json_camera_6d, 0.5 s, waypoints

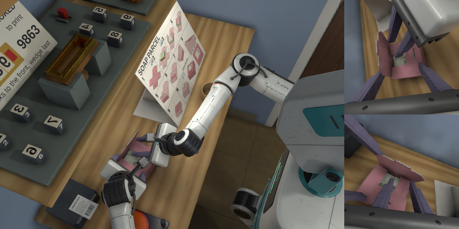R -118 114 1011, -62 13 77, 25 -90 35, 44. L -143 172 964, -4 -7 100, 80 59 8, 93. Base. Camera 980, -1 -55 -84
{"right": {"position": [-0.118, 0.114, 1.011], "rotation": [-0.743, -0.408, -0.530, 0.245, -0.903, 0.352], "gripper": 0.044}, "left": {"position": [-0.143, 0.172, 0.964], "rotation": [0.594, -0.804, -0.035, 0.804, 0.590, 0.076], "gripper": 0.093}, "base": [0.000, 0.000, 0.000]}

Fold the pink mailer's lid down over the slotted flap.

{"right": {"position": [-0.121, 0.116, 1.028], "rotation": [-0.747, -0.418, -0.517, 0.285, -0.904, 0.320], "gripper": 0.041}, "left": {"position": [-0.145, 0.177, 0.973], "rotation": [0.598, -0.801, -0.026, 0.800, 0.595, 0.085], "gripper": 0.094}, "base": [0.000, 0.000, 0.000]}
